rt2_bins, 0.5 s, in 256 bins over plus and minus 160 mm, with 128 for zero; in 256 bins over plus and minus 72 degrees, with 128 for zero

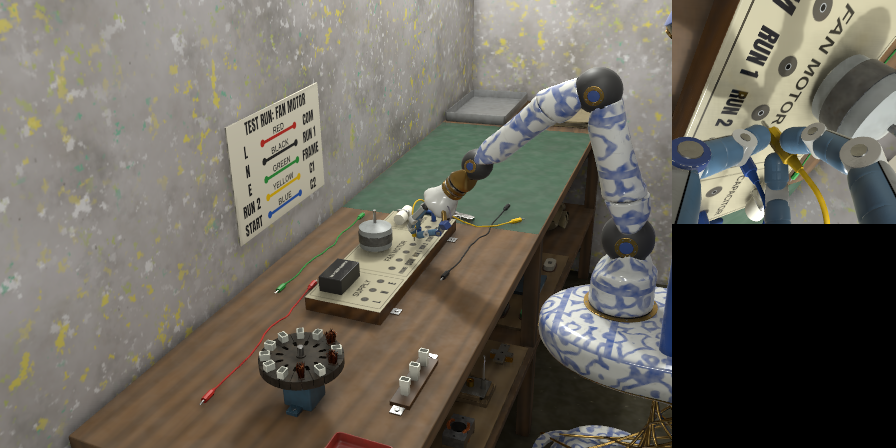R 570 -22 82, 64 -2 -77, 77 1 64, 12, tips 0 -20 147, 11 -1 143, -11 0 143. Base. Camera -46 1562 866, 43 -80 -41, -89 -45 -6

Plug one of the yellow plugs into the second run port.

0 131 128 120 129 128 128 239 128 128 128 128 128 128 128 128 128 128 128 128
